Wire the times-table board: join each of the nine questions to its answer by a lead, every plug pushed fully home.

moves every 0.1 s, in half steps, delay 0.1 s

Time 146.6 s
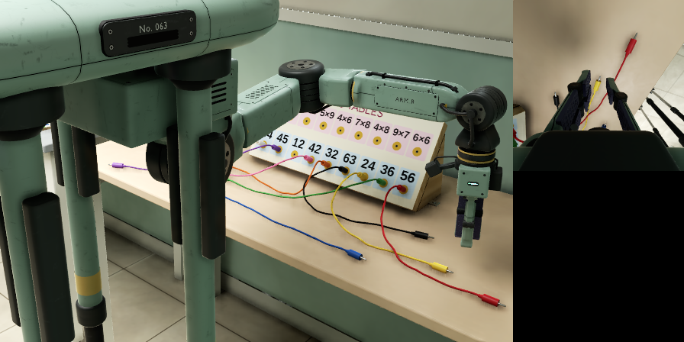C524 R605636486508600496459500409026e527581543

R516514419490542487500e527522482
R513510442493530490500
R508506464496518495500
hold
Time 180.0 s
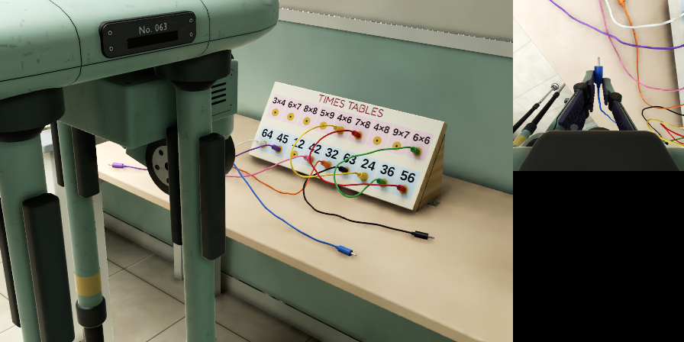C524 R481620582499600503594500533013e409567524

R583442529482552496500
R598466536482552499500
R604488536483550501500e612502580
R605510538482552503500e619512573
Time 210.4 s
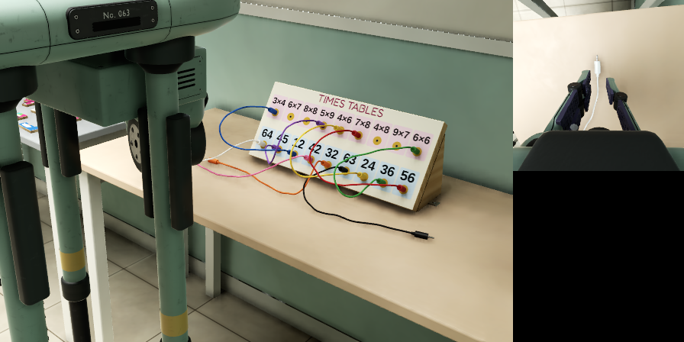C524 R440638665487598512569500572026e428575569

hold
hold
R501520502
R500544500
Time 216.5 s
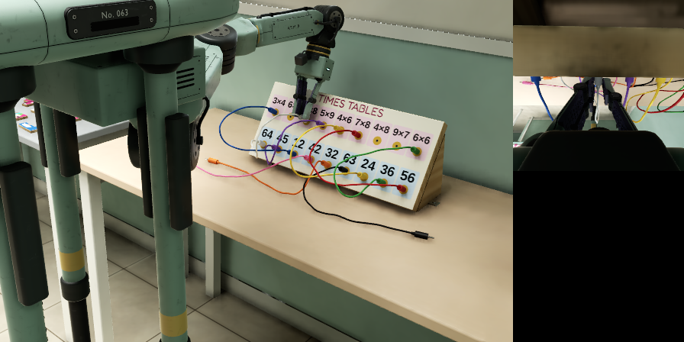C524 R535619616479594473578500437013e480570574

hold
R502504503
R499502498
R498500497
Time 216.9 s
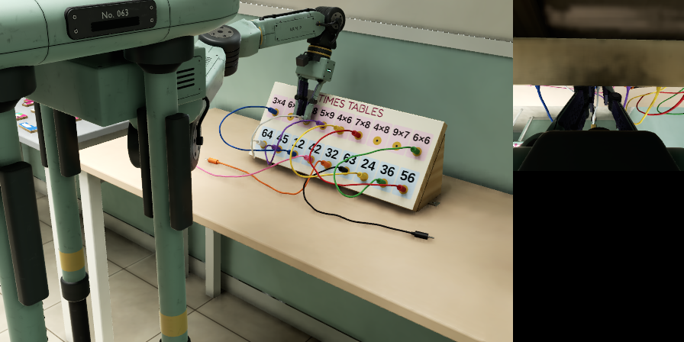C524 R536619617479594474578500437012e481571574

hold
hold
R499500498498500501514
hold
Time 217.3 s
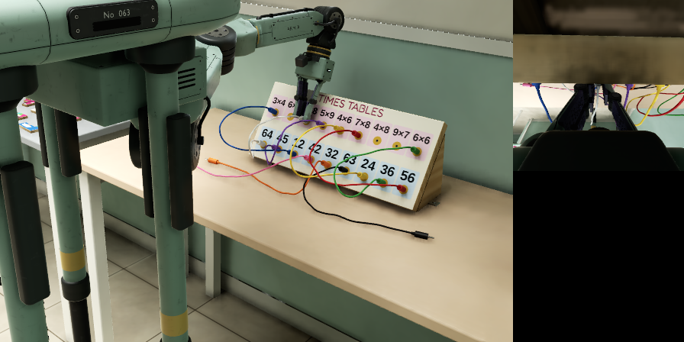C524 R536619617480595475578500437012e479570574

hold
hold
R500500500
hold
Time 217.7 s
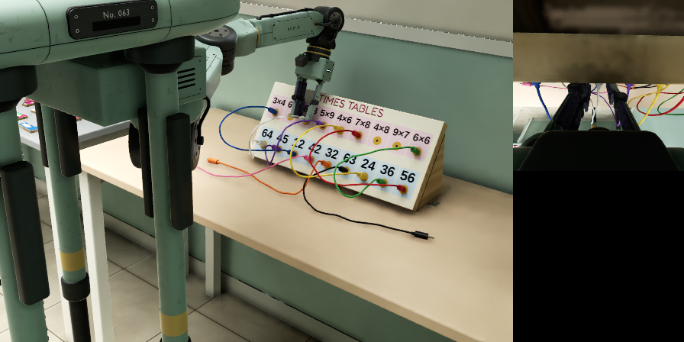C524 R536619616479594474578500437026e480570574

R500494500
R497470502502496499500e498478494
R488444507505488496500
R450438513511472494500
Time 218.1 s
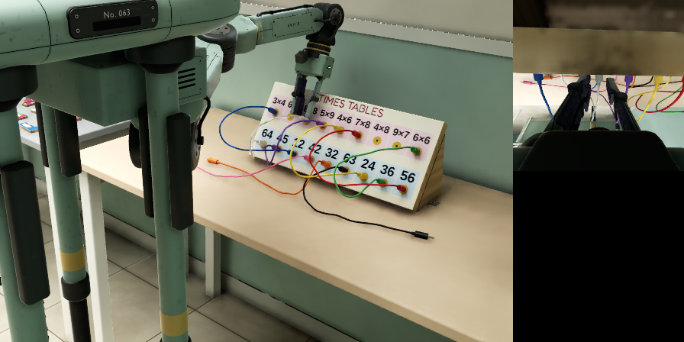C524 R535615617480595474579500439026e480569574

R409454517514458492500
R382476517517450492500e347464489
R377492517517450492500e349468475
R375500515518452494500e359476465
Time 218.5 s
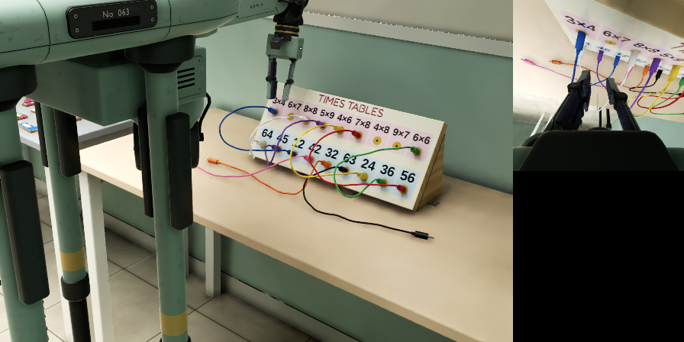C524 R519607620491598480592501461026e458561573

R375502515519452495500e370480456
R371506516519450498500e381484450
R375512515517450499500e392508455
R383534515518450501500e401524457
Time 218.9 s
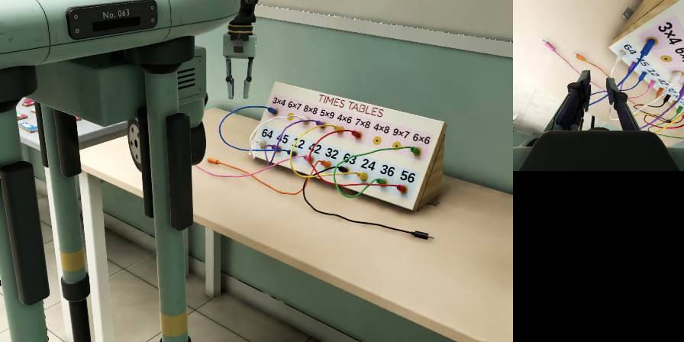C524 R489608623500600494600501501026e430556564

R391558516518452504500e416522456
R404580513516452505500e428540465
R417590511518452507500e439550474
R432592510516454508500e453542478
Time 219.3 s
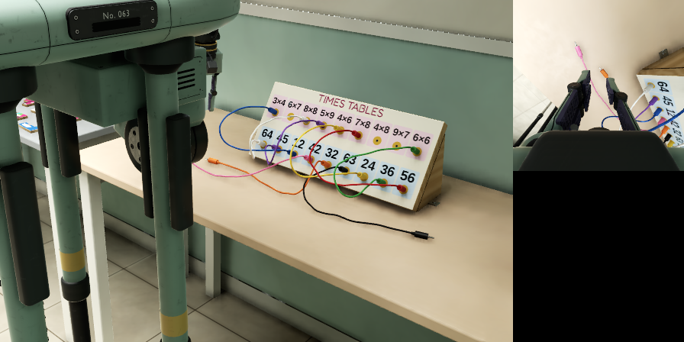C524 R467621626497600507593500537026e411562555

R443582508513462507500e469526483
R458564505510470507500
R470542503506480505500
R486520501504490502500
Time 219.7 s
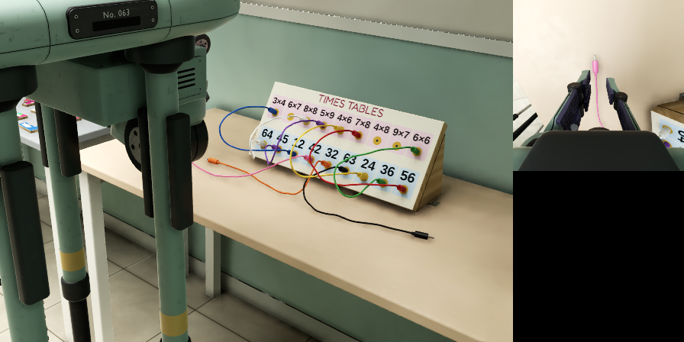C524 R456637628489598514580500560026e404569551

hold
R500500500
hold
R500502500
R499520498
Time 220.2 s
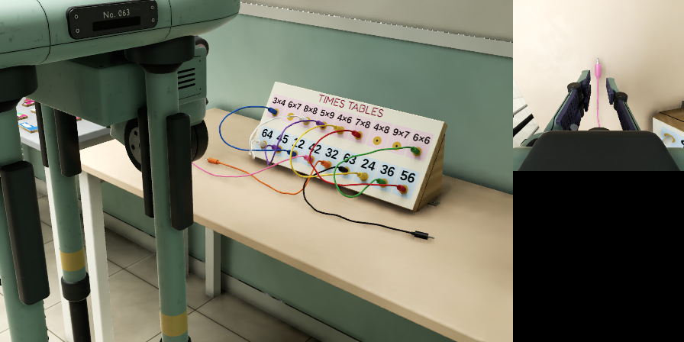C524 R455639628488598515579500562026e403570551

R499542498
R499558498e499522506
R500562500
R500550500
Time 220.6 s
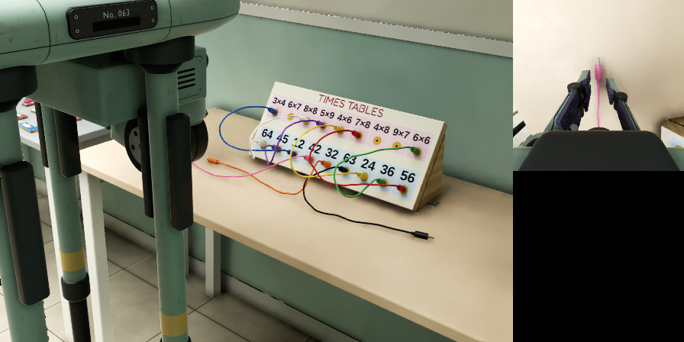C524 R455648628488598515579500562026e402573552

R500534500
R500518500
hold
hold
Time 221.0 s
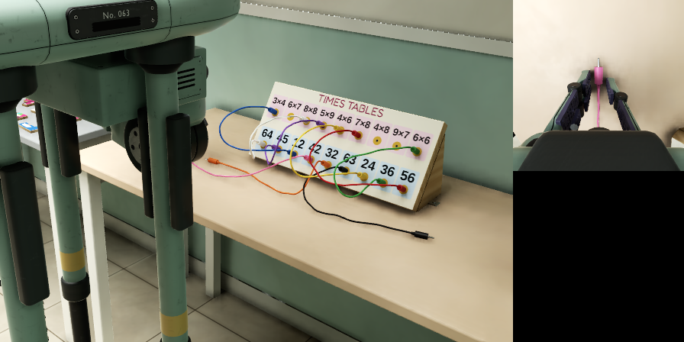C524 R455654628488598515579500562026e402577552

R500506500500500500474
hold
hold
hold
hold
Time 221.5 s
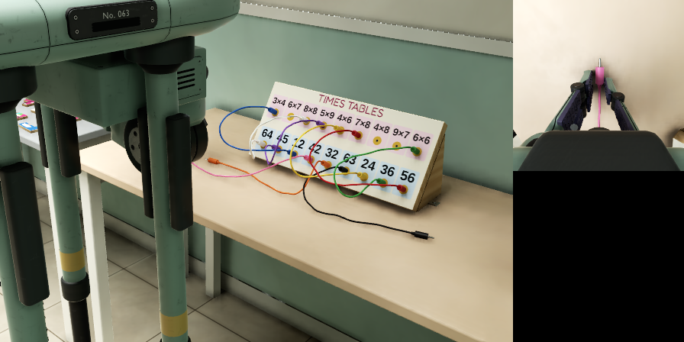C524 R454654627488598515579501562016e402577552

hold
hold
hold
R506486501502502499500
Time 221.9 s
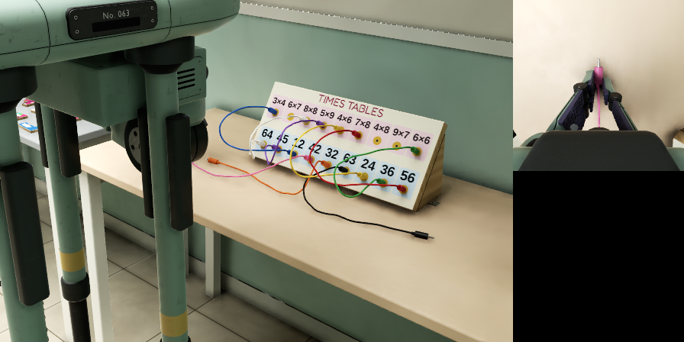C524 R454654628488598515579501561013e402577553

R510458500499508498500
R518424497494520495500e504466495
R530400492487536493500e509462498
R541390488483548491500e522460509
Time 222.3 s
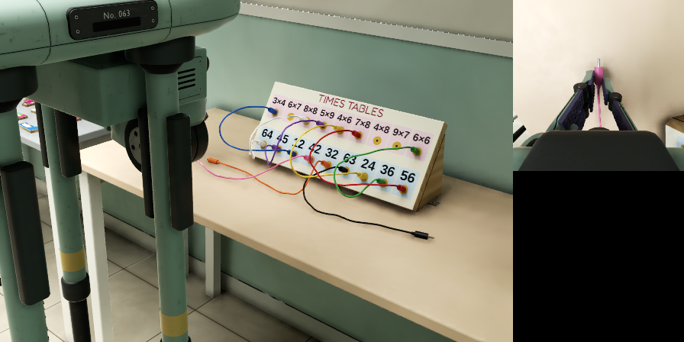C524 R457646627491599514583500556013e402574552

R553392487480552493500
R563396484478554494500
R575406480479552496500
R590420476479554499500e570474542
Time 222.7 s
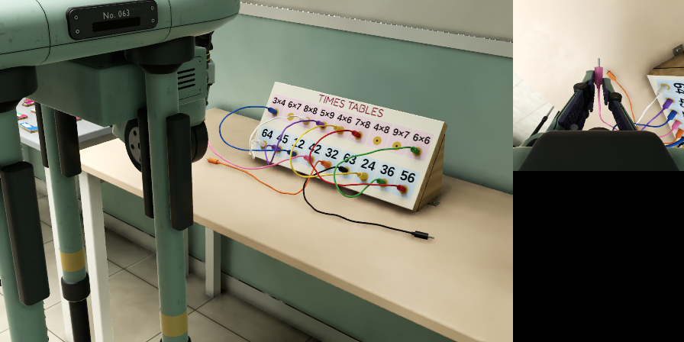C524 R467623625499600502597500522013e408567555

R603442474478554501500e585480548
R609466471478552501500e593490549
R618484470480552503500e603500549
R618498473481552505500e612508547
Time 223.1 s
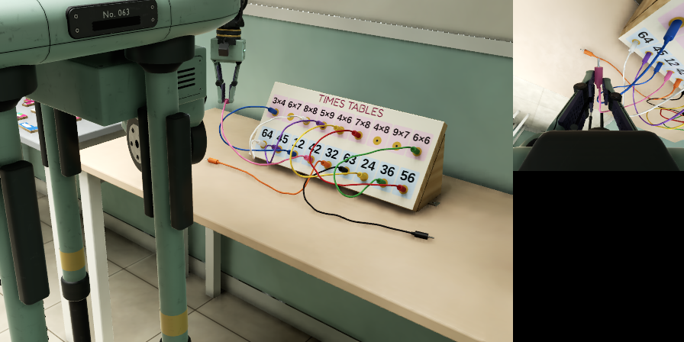C524 R488610619497599487599500483013e425563564

R617504475480552507500e623512542
R605514492482548509500e630504528
R586528517487544510500e630504518
R561532534492530506500e609514510
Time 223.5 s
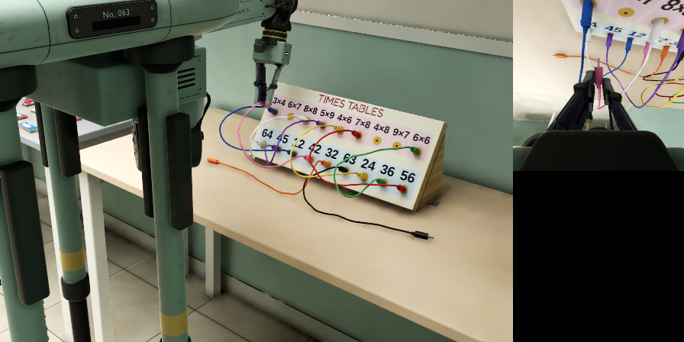C524 R512610614485596475585500448013e452564573

R538528534497514502500
R520518525
hold
hold
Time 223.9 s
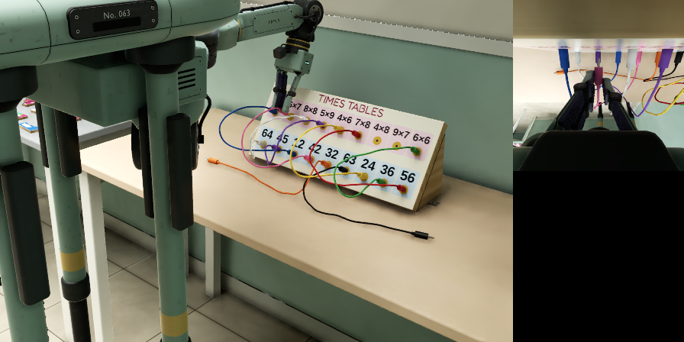C524 R522616620478594474577499436013e470568575

hold
hold
R504504505
R507508510
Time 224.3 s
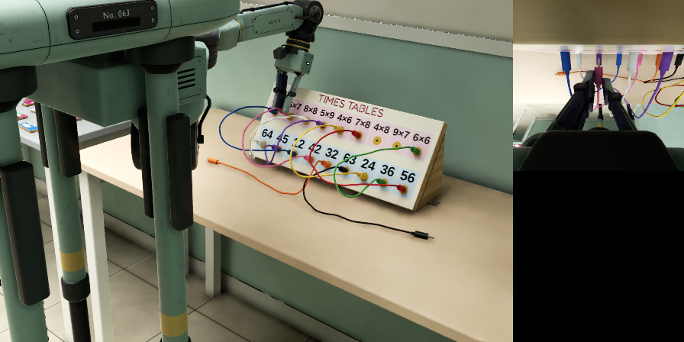C524 R522616621479594474577500436013e470568575

R510510513
R509510511
R506506508
R504504505503498500500
